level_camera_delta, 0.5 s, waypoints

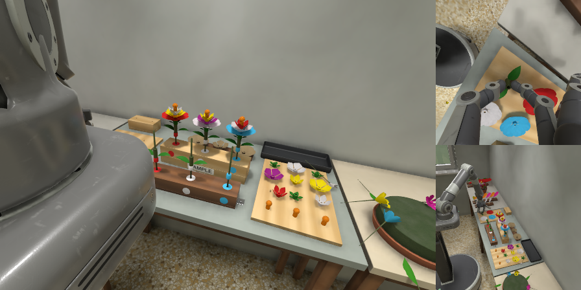R -439 401 603, -2 100 6, -29 -7 95, 9, tips 0 -17 176, 30 122 159, 0 15 179, -30 121 160. Base. Camera 451, 4 49 87, 100 -8 0

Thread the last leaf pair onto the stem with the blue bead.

R500484500500503500491t500504498i500495504m500494497r500496503 B500500500
